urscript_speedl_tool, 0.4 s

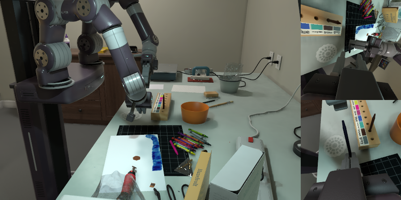R -36 376 922, 9 70 71, 99 0 -13, 7. L -24 289 1014, -10 70 -71, -10 -71 -69, 33. Base. Camera 442, 0 34 94, 100 1 0

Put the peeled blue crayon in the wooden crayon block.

speedl(in_tool([0.000, 0.000, 0.000, 0.00, 0.00, 0.00]), a=5) # right
rq_move(244) # right
speedl(in_tool([0.001, 0.001, 0.015, 0.00, 0.00, 0.00]), a=5) # left
rq_move(167) # left
set_base([0.000, 0.000, 0.000])
